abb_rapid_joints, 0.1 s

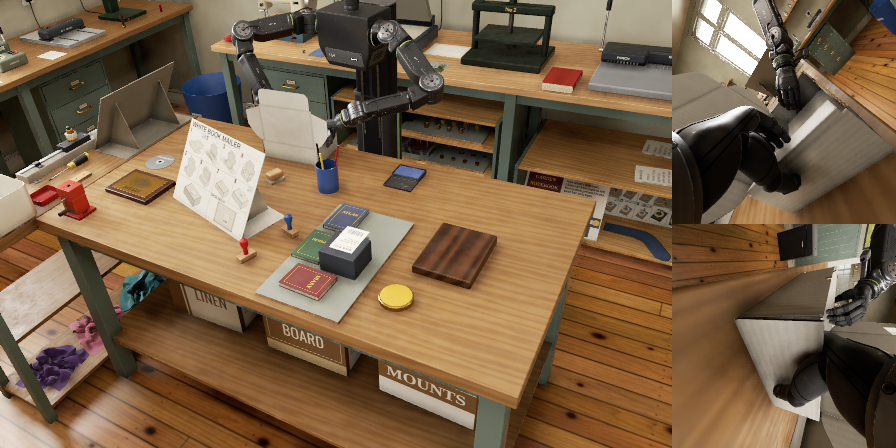R joints 95 35 -136 103 -28 -10 62, 522 -70 25, 65 9 -76, -18 98 -4, 5, tips 7 25 103, 17 43 103, 3 43 104, -11 48 101, -23 44 91. L joints 41 60 -61 109 100 -31 -55, 480 140 69, 27 -29 -92, -24 90 -36, 40, tips 7 -8 103, 18 -60 105, 3 -61 105, -11 -62 102, -23 -63 91. Torso joints 771. Base. Camera 2040 1519 1155, -62 -53 -58, -61 79 -7
T_ROB_R: MoveAbsJ [94.9,34.5,-136.1,103.5,-28.2,-9.9,61.8], vmax, fine, tool0;
T_ROB_R: g_MoveTo 5.4;
T_ROB_R: Set_thumb [6.9,24.7,103.3];
T_ROB_R: Set_index [17.0,42.7,103.5];
T_ROB_R: Set_middle [3.1,42.7,104.4];
T_ROB_R: Set_ring [-10.7,47.5,101.3];
T_ROB_R: Set_little [-23.2,43.9,91.3];
T_ROB_L: MoveAbsJ [40.8,59.9,-60.8,108.6,99.9,-31.2,-55.1], vmax, fine, tool0;
T_ROB_L: g_MoveTo 40.1;
T_ROB_L: Set_thumb [7.5,-7.7,103.0];
T_ROB_L: Set_index [17.8,-59.8,105.2];
T_ROB_L: Set_middle [3.4,-61.0,105.2];
T_ROB_L: Set_ring [-10.5,-61.8,102.3];
T_ROB_L: Set_little [-22.7,-63.4,91.3];
Set_torso [770.8];
Set_base [0.0,0.0,0.0];

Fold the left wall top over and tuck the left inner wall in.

T_ROB_R: MoveAbsJ [93.0,35.3,-134.7,103.0,-29.9,-10.4,61.0], vmax, fine, tool0;
T_ROB_R: g_MoveTo 0.0;
T_ROB_R: Set_thumb [6.0,37.0,99.9];
T_ROB_R: Set_index [16.8,39.1,101.9];
T_ROB_R: Set_middle [3.6,39.3,102.5];
T_ROB_R: Set_ring [-10.7,47.4,101.2];
T_ROB_R: Set_little [-23.2,43.8,91.3];
T_ROB_L: MoveAbsJ [43.2,58.5,-66.1,116.5,58.2,-33.9,-24.9], vmax, fine, tool0;
T_ROB_L: g_MoveTo 38.4;
T_ROB_L: Set_thumb [7.4,-9.0,102.8];
T_ROB_L: Set_index [16.8,-59.8,105.3];
T_ROB_L: Set_middle [3.6,-61.8,105.4];
T_ROB_L: Set_little [-23.0,-63.7,91.3];
